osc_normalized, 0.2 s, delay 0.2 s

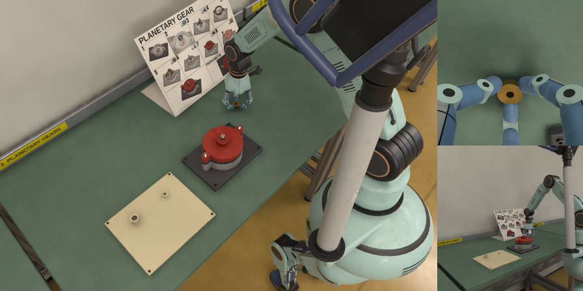R 488 76 17, 0 0 -100, -87 49 0, 22, tips 0 -19 147, 16 10 146, -17 10 147. Base. Camera -216 601 969, 49 -31 -81, -54 -84 -1

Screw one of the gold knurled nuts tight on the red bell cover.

[-0.035, 0.022, 0.163, 0.000, 0.000, 0.170, 0.89, 0.000, 0.000, 0.000, 0.000, 0.000, 0.000, 0.000, 0.000, 0.000, 0.000, 0.000, 0.000]
